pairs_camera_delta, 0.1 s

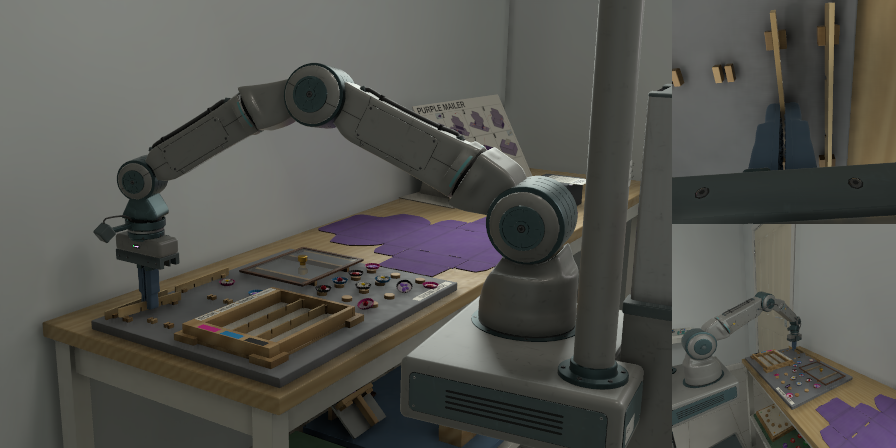R -330 137 1610, 0 97 25, -82 -14 56, 2. Base. Camera 1374, 0 -97 -25

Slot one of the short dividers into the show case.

position x=+3 y=-21 z=-7 rotation rx=+0.0 ry=+1.0 rz=+0.3 grip=+2 | base forward=+0 left=+0 turn_left=+0.0
